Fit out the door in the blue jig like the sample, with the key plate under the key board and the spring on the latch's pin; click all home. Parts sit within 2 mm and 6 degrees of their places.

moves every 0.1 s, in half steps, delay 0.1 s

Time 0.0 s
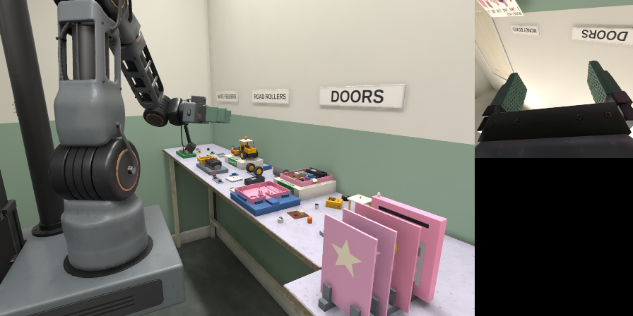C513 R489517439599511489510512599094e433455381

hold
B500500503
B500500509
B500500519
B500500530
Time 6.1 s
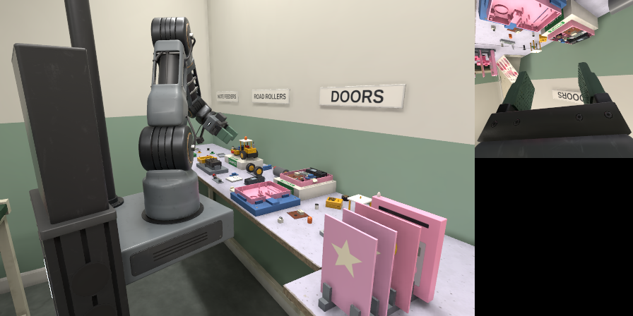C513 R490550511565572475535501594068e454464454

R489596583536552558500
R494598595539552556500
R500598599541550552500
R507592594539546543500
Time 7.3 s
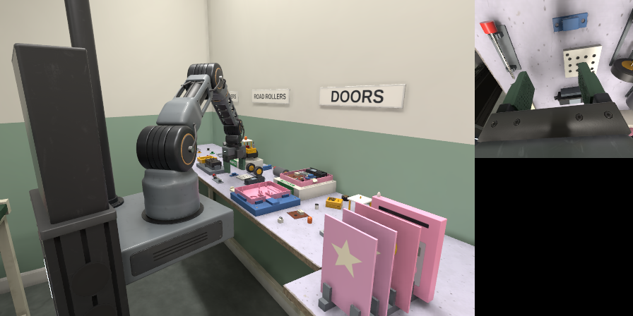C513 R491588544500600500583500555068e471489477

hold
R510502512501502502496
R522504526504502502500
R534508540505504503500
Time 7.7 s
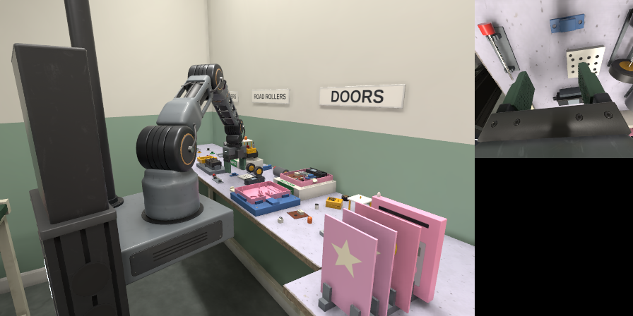C513 R493588547499600501584500554068e472491478

R538508544507504505500
R535508541505504503500
R526506530504504502500
R513502515503502500500
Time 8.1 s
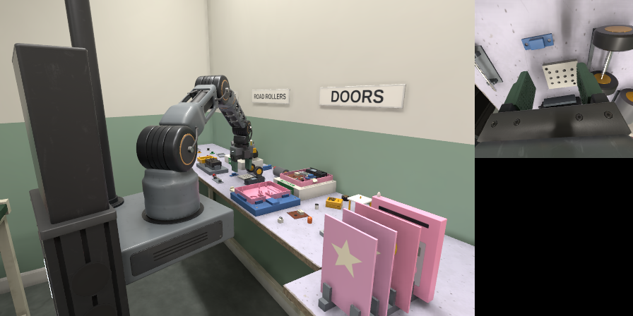C513 R500590555497600505586500552064e476500482

R504500505503500500500
hold
hold
R500502500
R500506500
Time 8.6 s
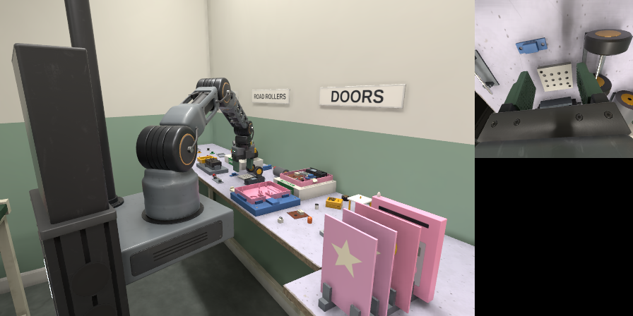C513 R501590555497600506586500552064e476500482

R500510500501500502500
R498512501
R500512500
R500512500
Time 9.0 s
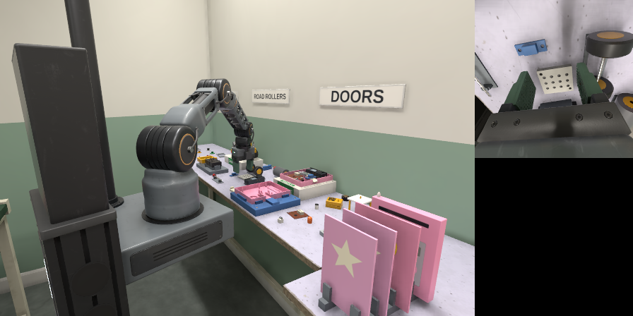C513 R501592555496600506586500552064e477501482

R500512500
R500512500
R500512500
R500512500
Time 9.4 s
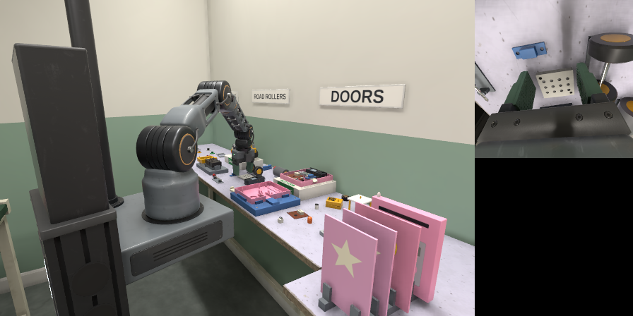C513 R501594556496600506586500552064e477503483

R500510500
R500510500
R500508500
hold
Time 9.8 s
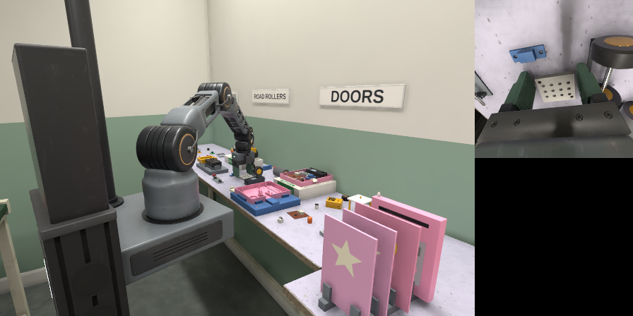C513 R501597555496600506586500552064e477504483

hold
R500500500500500500484
hold
hold
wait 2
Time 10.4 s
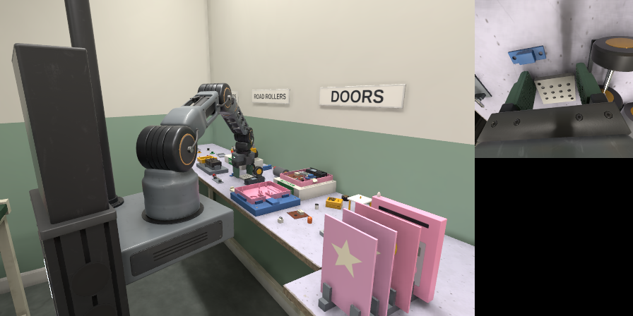C513 R501597556496600506586500552058e477504483

hold
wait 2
R500484500
R500466500
R500444500
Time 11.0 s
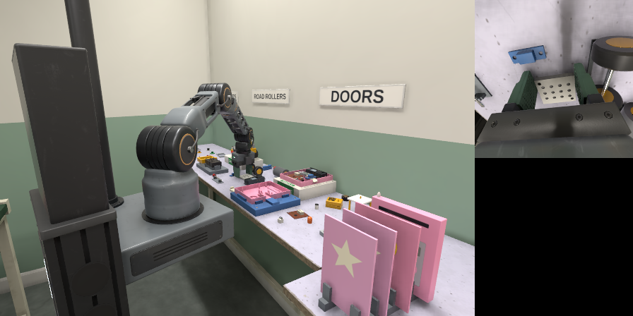C513 R501595556496600507586500552057e477502483

R500434497500502500500
R501432492500508500500
R503440482500520500500
R504460468501540502500
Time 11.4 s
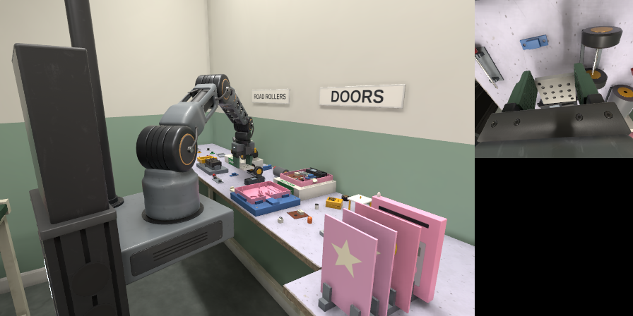C513 R501582555496600507588500548057e476494479

R505480451501558502500
R508494435498578501500
R510498426498590501500
R509502418498600501500
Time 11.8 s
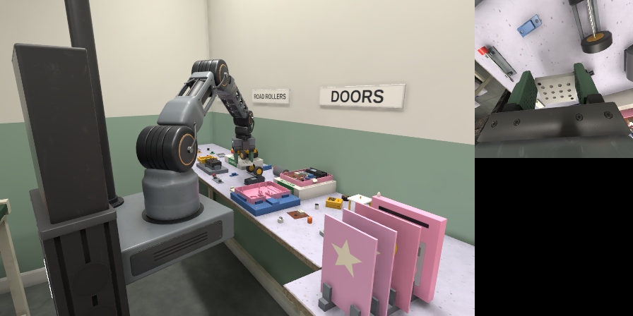C513 R502578544499600508600501503057e475483471

R508500414500604500500
R510500413500606500500
R511500412498608501500
R511502412500608503500
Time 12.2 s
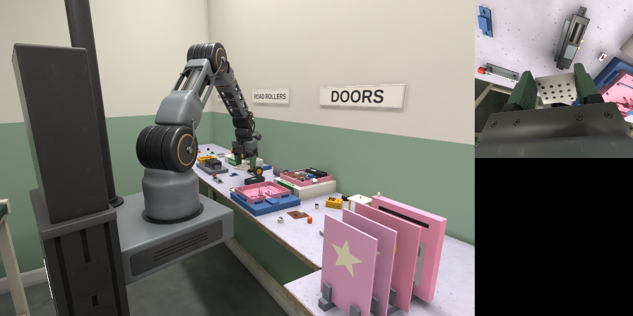C513 R504578526505600507575501434057e474473461

R510500413500608503500
R509500411498608501500
R509500411498608501500
R510500413498606501500
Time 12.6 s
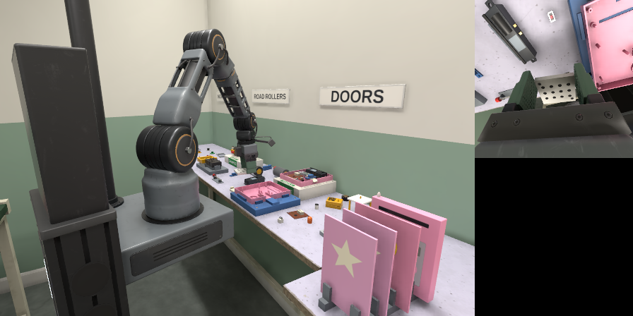C513 R506578507506600501507501400057e473467452

R510500416500602500500
R508500423500594500500
R506502430498588501500
R506504440498576501500
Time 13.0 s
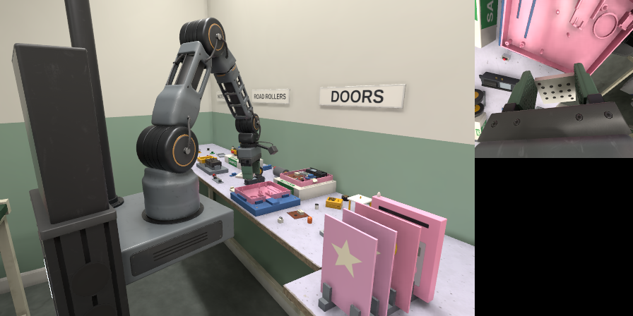C513 R508578490505600497440501420057e473463445

R504508449500562500500
R503514463500544500500
R502522475500528500500
R501522489498514501500
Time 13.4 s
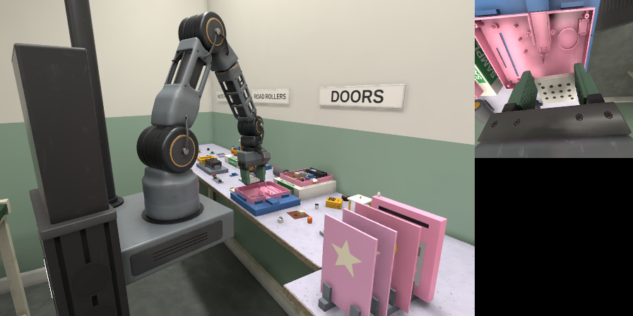C513 R509580480503600495413500451057e475463443

R500516497
R500508500
R500502500502500499500
R500500500
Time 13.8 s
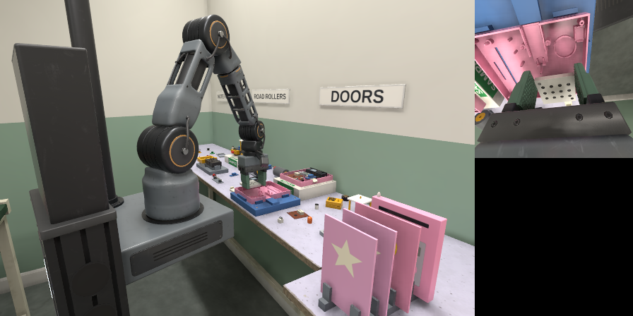C513 R509583479502600494411499454057e476464444

hold
hold
R500504497498502501500
R500508494497502500500
R502512496
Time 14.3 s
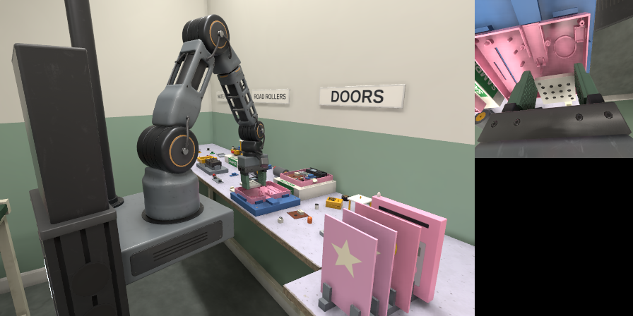C513 R509584479502600494411499455057e476464444

R502512499
R502512499
R500510500
R500512500
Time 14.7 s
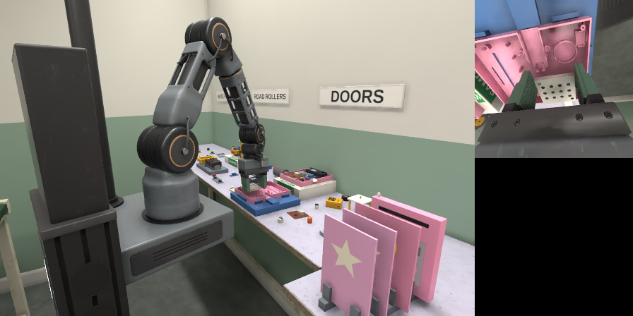C513 R509586479503600494411500455057e477465446

R500512500
R500512500
R500510500
R500510500
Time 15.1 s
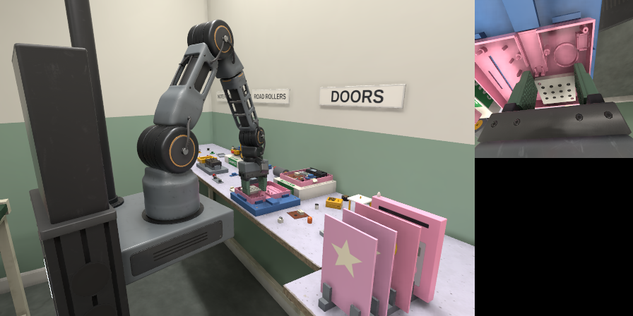C513 R509589479503600494411500455057e479467447

R500508500
hold
hold
R500504500500500503510
